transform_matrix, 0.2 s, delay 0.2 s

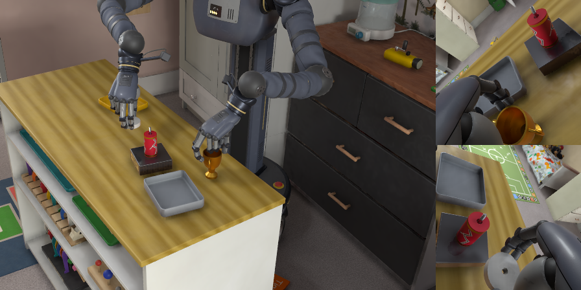R 685 33 114, 0 0 -100, 91 41 1, 46, tips 15 14 124, 24 75 125, 6 76 125, -9 40 60, -21 39 54. L 653 290 79, 0 0 -100, -86 50 0, 61, tips 15 -9 124, 24 -85 125, 6 -84 125, -10 -40 66, -21 -39 60. Camera 1821 978 960, -73 -42 -53, -52 85 4
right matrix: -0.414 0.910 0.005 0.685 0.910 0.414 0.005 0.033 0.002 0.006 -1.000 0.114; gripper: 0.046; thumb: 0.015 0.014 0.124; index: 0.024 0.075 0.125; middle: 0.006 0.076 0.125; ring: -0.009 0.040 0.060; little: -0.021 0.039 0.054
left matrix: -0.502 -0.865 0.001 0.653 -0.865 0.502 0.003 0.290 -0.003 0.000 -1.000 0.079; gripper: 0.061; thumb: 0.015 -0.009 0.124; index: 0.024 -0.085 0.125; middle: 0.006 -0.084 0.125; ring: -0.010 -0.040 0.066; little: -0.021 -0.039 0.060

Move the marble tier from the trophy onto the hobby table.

right matrix: -0.415 0.910 0.000 0.673 0.910 0.415 0.004 -0.015 0.003 0.002 -1.000 0.037; gripper: 0.031; thumb: 0.016 0.036 0.120; index: 0.023 0.063 0.123; middle: 0.006 0.064 0.122; ring: -0.009 0.041 0.057; little: -0.021 0.040 0.052
left matrix: -0.502 -0.865 0.001 0.653 -0.865 0.502 0.003 0.291 -0.003 0.000 -1.000 0.079; thumb: 0.015 -0.008 0.124; middle: 0.006 -0.085 0.125; little: -0.021 -0.040 0.059
